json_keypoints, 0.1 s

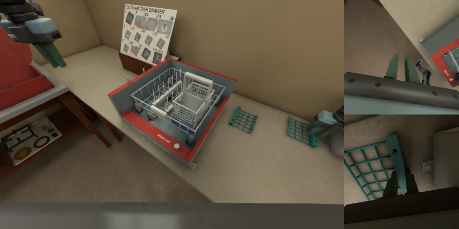R 489 -684 16, 2 -1 -100, -58 -81 -1, 17. L 597 404 310, -1 0 -100, 3 -100 0, 16. Base. Camera 200 1 502, 65 0 -76, 0 -100 0
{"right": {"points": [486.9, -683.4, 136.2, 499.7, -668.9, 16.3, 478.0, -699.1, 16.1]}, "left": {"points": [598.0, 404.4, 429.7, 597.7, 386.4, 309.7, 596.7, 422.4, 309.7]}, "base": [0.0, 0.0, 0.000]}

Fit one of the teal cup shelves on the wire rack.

{"right": {"points": [486.9, -684.2, 137.1, 497.5, -672.8, 17.3, 480.3, -696.6, 17.1]}, "left": {"points": [598.1, 404.1, 430.0, 597.6, 386.2, 310.0, 596.6, 422.3, 310.0]}, "base": [0.0, -0.1, 0.000]}
